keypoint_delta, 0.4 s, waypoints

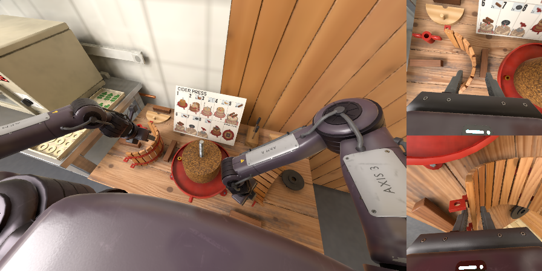R 212 673 144, 42 91 2, 62 -31 72, 27. L -266 530 369, 12 91 41, 96 0 -28, 50. Base. Camera 1472, 0 81 58, 100 0 0

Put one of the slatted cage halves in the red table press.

R501500500515493520481510481 L500500500 B500500500
